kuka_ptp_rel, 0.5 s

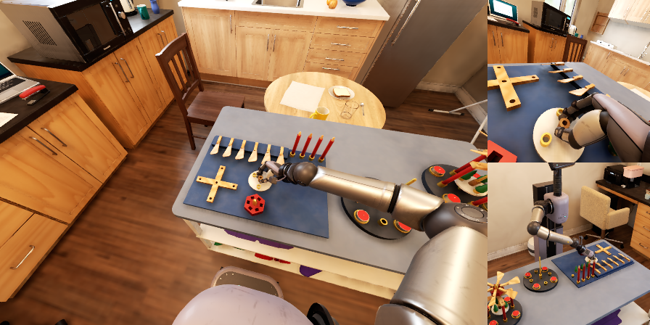R joints 87 43 68 107 -114 -23 62, 476 32 31, -20 45 -87, 91 42 1, 10, tips 13 26 104, 20 47 105, 6 50 105, -8 34 49. Torso joints 740. Base. Camera 122 15 604, 58 13 -81, 23 -97 0

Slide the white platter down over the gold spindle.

PTP_REL {A1 0.53, A2 0.59, A3 -0.20, A4 0.51, A5 0.67, A6 -0.03, A7 -0.54}
GRIP(0.0)
SET_ring({ring_x 0.0, ring_y 1.0, ring_z -0.6})
